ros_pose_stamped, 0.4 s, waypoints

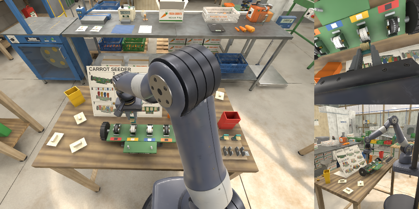R 419 294 144, -1 -1 -100, -2 100 -1, 23. Base. Camera 18 158 715, 65 2 -76, 4 -100 0
pose: {position: {x: 0.4186, y: 0.2937, z: 0.1440}, orientation: {x: 0.009, y: -1.000, z: 0.005, w: 0.004}}
gripper: {position: 0.0226}
base: {forward: 0.0000, left: 0.0000, turn_left: 0.000}

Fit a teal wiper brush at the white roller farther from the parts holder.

pose: {position: {x: 0.4186, y: 0.2940, z: 0.1350}, orientation: {x: 0.009, y: -1.000, z: 0.003, w: 0.003}}
gripper: {position: 0.0000}
base: {forward: 0.0000, left: -0.0001, turn_left: 0.000}
